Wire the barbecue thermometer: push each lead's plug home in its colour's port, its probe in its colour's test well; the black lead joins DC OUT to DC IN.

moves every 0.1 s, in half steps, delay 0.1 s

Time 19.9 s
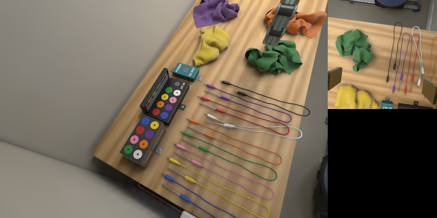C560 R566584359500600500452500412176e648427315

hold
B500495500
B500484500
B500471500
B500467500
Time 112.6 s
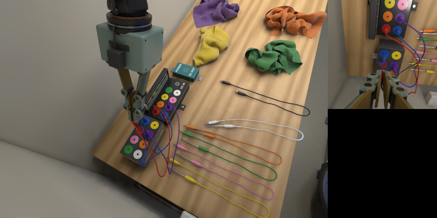C560 R464610310481591463588499453005e586496305

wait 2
R500508500
R500518500
R500532500
R500548500
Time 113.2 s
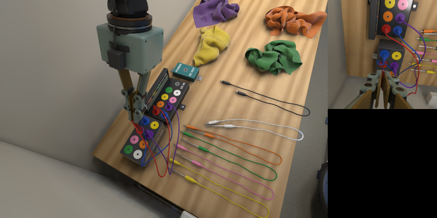C560 R464611310481591463588499453004e586497305

R499554498
R499564498
R499558498
R499548498
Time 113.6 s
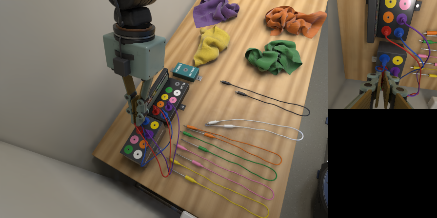C560 R464618310480591462588499453004e585501306

R499540498
R499534496
hold
hold
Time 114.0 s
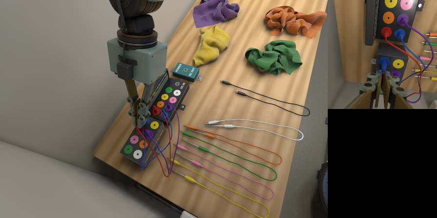C560 R464621310480590462588500453005e585502307

R499516498
R500502500503500497511
R500500500
hold
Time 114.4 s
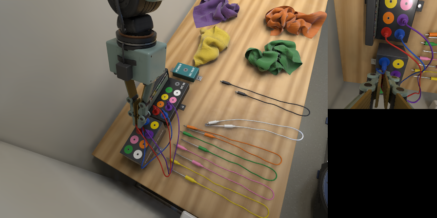C560 R464621310481591462588499453005e585502306

hold
R500500500
hold
hold
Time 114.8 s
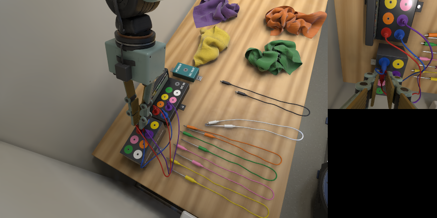C560 R464621310481591463588499453017e585502306

hold
R501490504
R505476509
R510444520
R520422525
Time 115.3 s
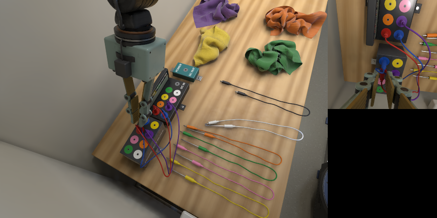C560 R465617312481591463588499453017e585501306

R546430507500500500500
R567458479
R560482471
R534492483
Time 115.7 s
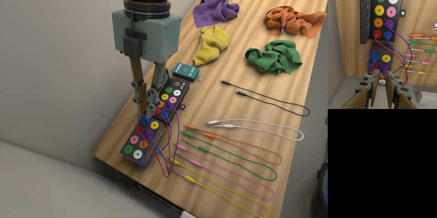C560 R475605311480591463588501452017e593484306

R513502494
R503502497
hold
hold
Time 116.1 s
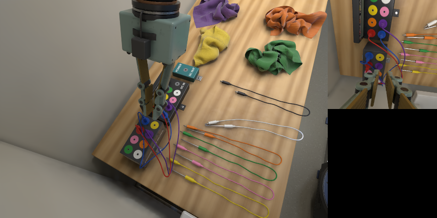C560 R478605310480591464588500453017e595478305

hold
hold
B500496500
B500484500
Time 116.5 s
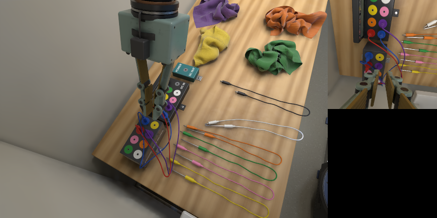C560 R478605310481591463588499453017e595478305

B500469500
B500457500
B500453500
B501457501
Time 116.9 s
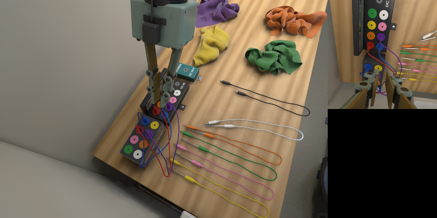C560 R485605322481591464588499453017e600478314

B501468501
B500484500
hold
hold
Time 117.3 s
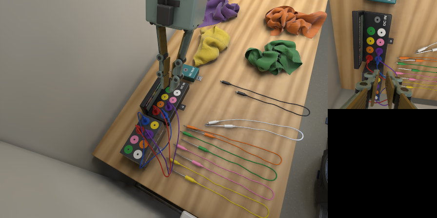C560 R490605333481591463588499453017e607478327

hold
hold
hold
hold
R500500500503498503503
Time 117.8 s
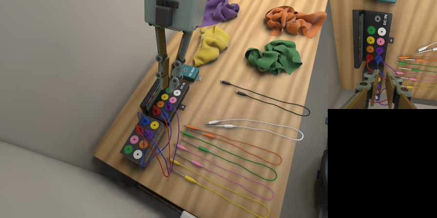C560 R489605332481591463588499453017e607478326

R502500499506496506500
R506496494520488517500
R510494491534480529500
R519490481544472534500
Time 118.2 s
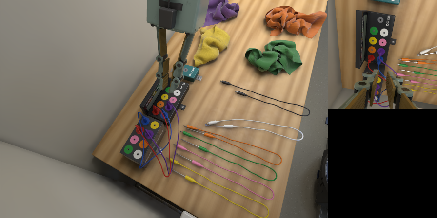C560 R490605332477592468590507457020e609473324

R525492480551468534500
R530494474554466531500
R533492473556464531500
R533492473557464528500
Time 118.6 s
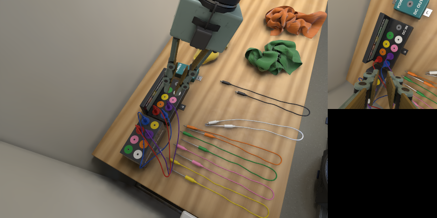C560 R494604327458590491590541486020e619454311

R533494471560464523500
R534496468561462521500
R537502470563462520500
R546506479564464518500
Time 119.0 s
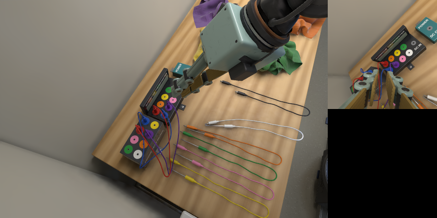C560 R500601320440579512578554530020e625443297

R536500474566466515500
R533510471567468513500
R530524474567470513500
R522548476564470511500
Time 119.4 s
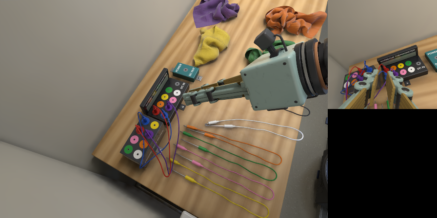C560 R508602315426561527559539571020e623444288

R515570481562474510500
R508594487550480505500
R503612491534488502500
R501616496517494501500
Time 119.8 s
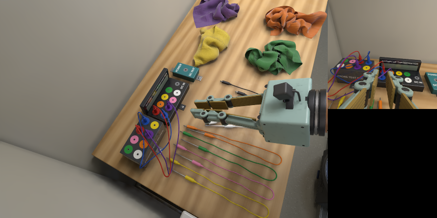C560 R512615311417544534541507591020e607463282

R499614498
R502584499
R500550500
R502522499
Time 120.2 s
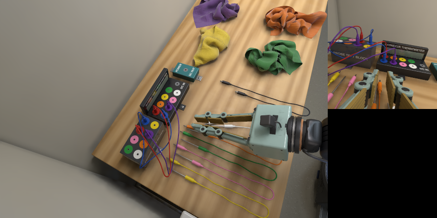C560 R512637311415540535538500592020e595486281

hold
hold
hold
R490510503499498498500
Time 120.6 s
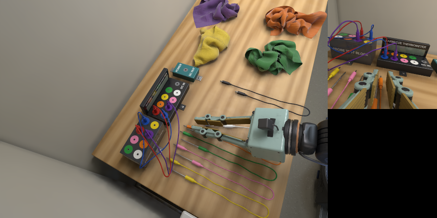C560 R512640311415540535538500592020e593488281

R483518505
R481520506500498500500
R487514504500498500500
R495508506
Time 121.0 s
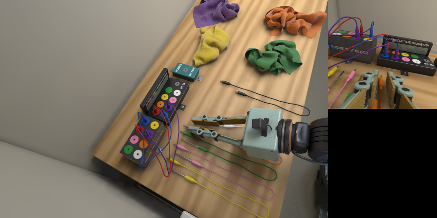C560 R509643312415541534537500593020e592491282

R500504506
R505500509
R506500513
R505500517
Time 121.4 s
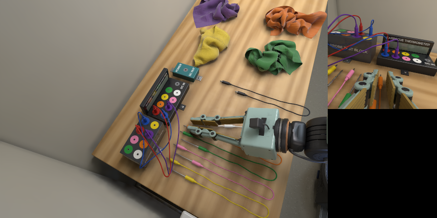C560 R509644313415541534537500593020e592492284

R505500517
R506502513
R504500507
hold
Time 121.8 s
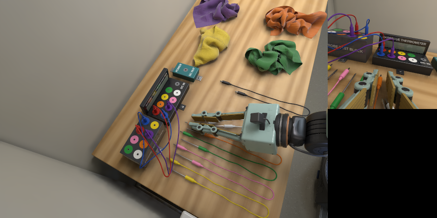C560 R510644316415541534537500593020e592492287

hold
hold
R499504498500506500500
R499508496500510500500
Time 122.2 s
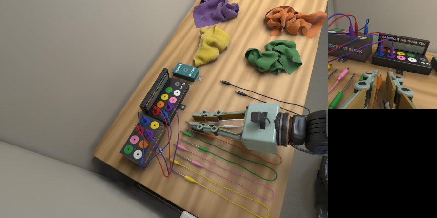C560 R511644316415541534537500593020e592492287

R501512496500510500500
R500510500500508500500
hold
R500502500502502499500
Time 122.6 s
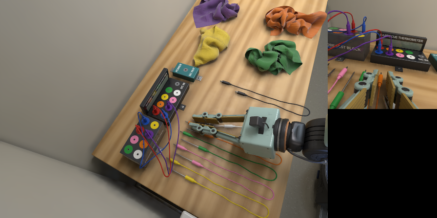C560 R511646316417541539542500591020e591494283

hold
R499500498500502500480
hold
R499500498500500500500
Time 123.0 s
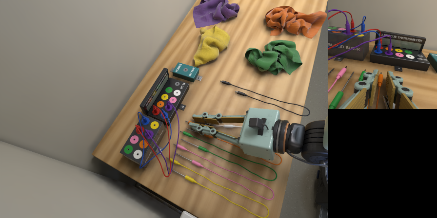C560 R511646316418541540544500590018e591494282

hold
hold
hold
R500488500
R500470500
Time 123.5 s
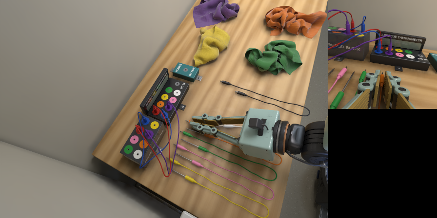C560 R511646316418541540544500590010e591494282

R500434500
R498402501497502499500
R500386500491508497500
R498386501482516495500
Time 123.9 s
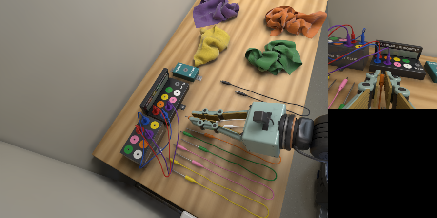C560 R510634316418541540544500590010e596482282

R492394502470526492500
R489400505460534492500
R485414507455536489500
R483428507459534490500
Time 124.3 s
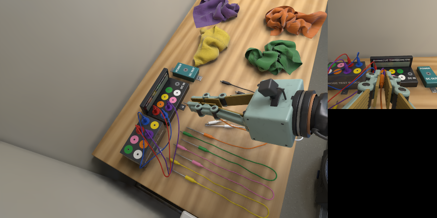C560 R509611317426552544558516580010e612457279

R480442510464528492500
R479456513469524495500
R479466515474520496500
R479472513478518496500
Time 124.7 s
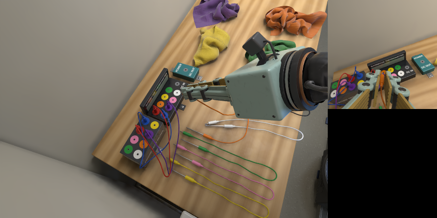C560 R505598319440568542575531558010e623444281

R483476512480516496500
R485482511480516498500
R485486513480514498500
R485486511482514497500
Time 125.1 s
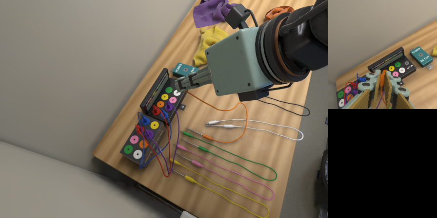C560 R501593321447576538583536543010e625441284

R485486511482514497500
R485488511482514497500
R485490513480514498500
R483492514480516498500
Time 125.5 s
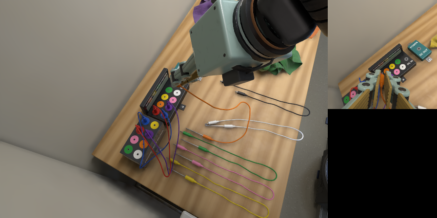C560 R498590323453582533587539529010e625442288

R481492514478516496500
R480496517476520497500
R477496520472522496500
R475496520467524496500
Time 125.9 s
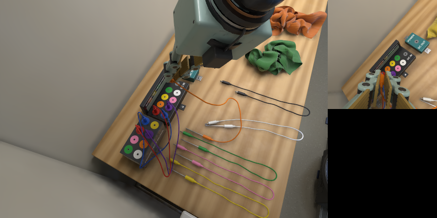C560 R494589327459588526591539511010e623444293

R470498526463528495500
R465502530456534495500
R461502535448540493500
R458504538441544493500
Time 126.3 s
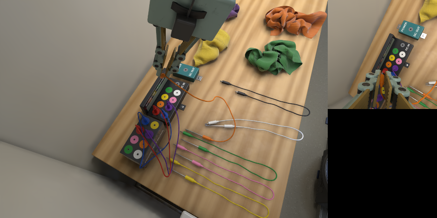C560 R488588332468594510592533481010e617453303

R463508537437546492500
R474526529439544494500
R486562521451536497500
R495600512466526498500
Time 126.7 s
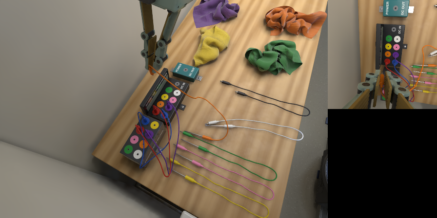C560 R481590339474595481581510442010e609471321

R500622506483514499500
R503628501494506500500
R503626501
R503612501
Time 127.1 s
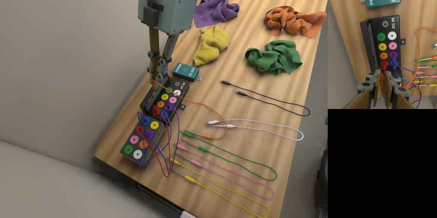C560 R480612340473591468574498433010e603487330

R503574501
R503538501
R502514499
hold
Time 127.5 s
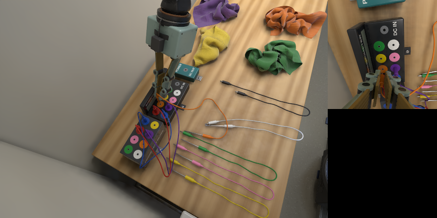C560 R480629340472591468573499432010e600495331

hold
hold
hold
hold
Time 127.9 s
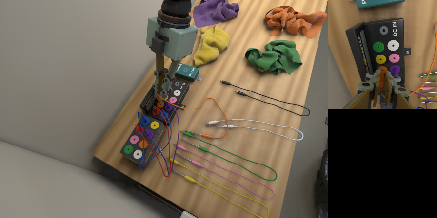C560 R480630340472591469573499432010e600495331

hold
R501504502
R503510501502500499500
R501516502
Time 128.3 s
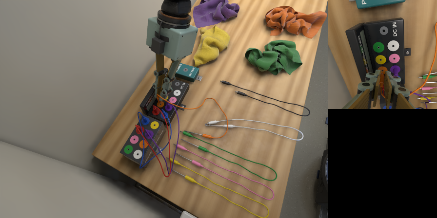C560 R480630340472591469573499432010e600495331

R500518500
R500516500
R500510500
R500506500
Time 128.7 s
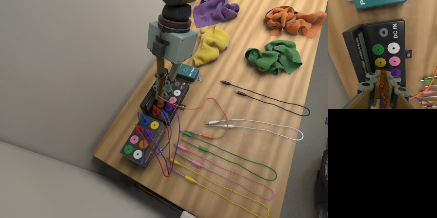C560 R480633340472591469573500432010e599497331

R500506500
hold
hold
R500512500
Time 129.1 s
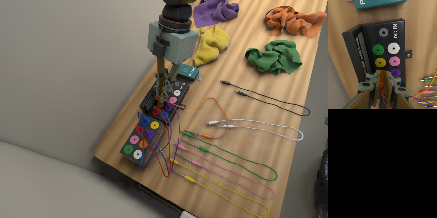C560 R480633340472591469573500432010e599497331

R500520500
R500526500
R500526500
R500528500
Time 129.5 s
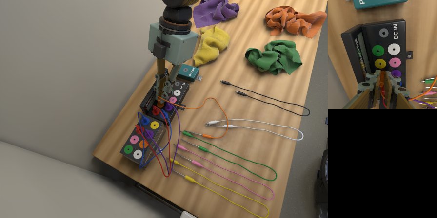C560 R480635340472591469573500432010e599498331

R502526499
R502522499
hold
R502524499
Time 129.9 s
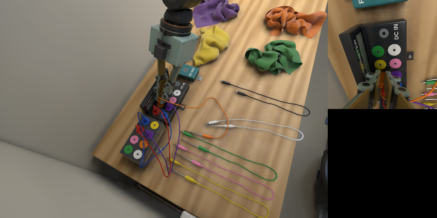C560 R480636340471591469573500432010e599499331

hold
hold
R501510502
R501500502503500497510
R500498500503500497506
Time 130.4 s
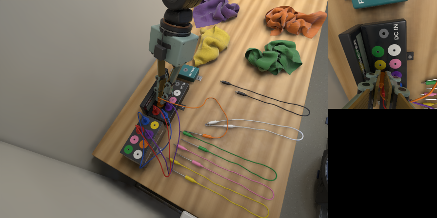C560 R480636340472591469573500432010e599499331

hold
R501498502
hold
R500500500
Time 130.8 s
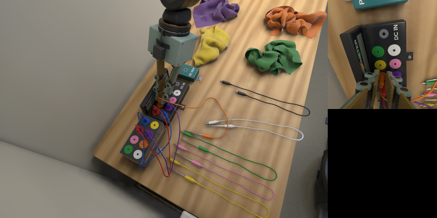C560 R480636340473591470573500432016e599499331

hold
hold
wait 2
R503490503
R507472508
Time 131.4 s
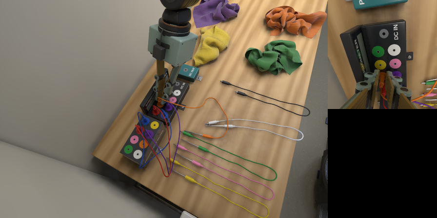C560 R480636340473591470573500432017e598499331

R516438516501500502500
R519414521505496503500
R516416518525480505500
R509440508546462507506
